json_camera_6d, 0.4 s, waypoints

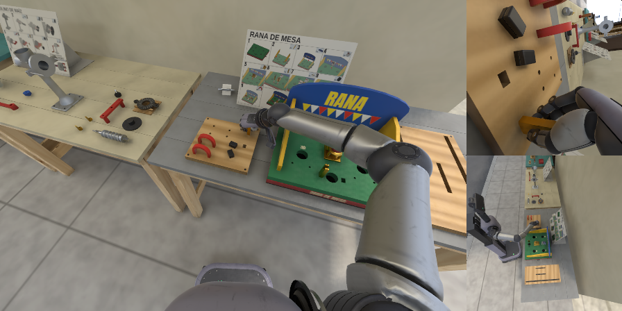R 65 -104 725, 14 14 98, -96 -24 17, 7, tips 13 30 105, 20 50 105, 5 50 106, -8 34 52. Base. Camera 527, 0 -58 -82
{"arm": {"position": [0.065, -0.104, 0.725], "rotation": [-0.258, 0.961, -0.104, -0.955, -0.238, 0.174], "gripper": 0.007, "thumb": [0.013, 0.030, 0.105], "index": [0.020, 0.050, 0.105], "middle": [0.005, 0.050, 0.106], "ring": [-0.008, 0.034, 0.052]}, "base": [0.000, 0.000, 0.000]}

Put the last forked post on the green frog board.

{"arm": {"position": [0.070, -0.130, 0.681], "rotation": [-0.258, 0.960, -0.104, -0.955, -0.238, 0.175], "gripper": 0.000, "thumb": [0.014, 0.043, 0.100], "index": [0.019, 0.044, 0.103], "middle": [0.004, 0.041, 0.102], "ring": [-0.008, 0.034, 0.049]}, "base": [0.000, 0.000, 0.000]}
